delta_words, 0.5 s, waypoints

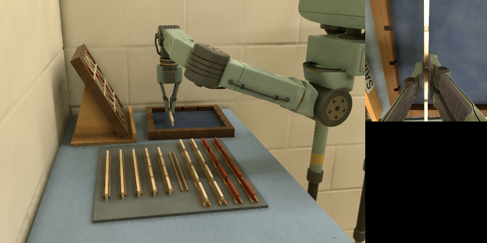R -44 395 1313, 0 100 0, 99 0 12, 5. Base. Camera 1281, 0 32 95, 100 0 0

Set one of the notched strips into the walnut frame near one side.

R left 2 down 10 tipaway 1 close 5 B499500500
